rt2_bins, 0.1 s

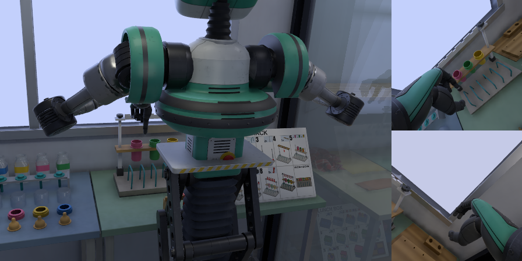R 510 -335 356, 40 7 -91, 90 16 41, 38, tips 15 20 124, 24 73 126, 7 73 125, -9 40 66, -21 39 60. L 416 100 277, 0 -1 -100, -99 16 -1, 21, tips 15 -20 124, 15 -69 125, 6 -43 74, -10 -40 66, -21 -39 59. Base. Camera -945 391 724, 89 -33 -31, -32 -94 6

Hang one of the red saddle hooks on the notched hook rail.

0 128 128 128 128 128 128 154 128 128 128 128 128 128 128 128 128 128 128 128 128 128 128 114 121 115 128 128 132 217 128 128 128 127 126 129 128 128 128 128 128 128 128 128 129 128 128 128
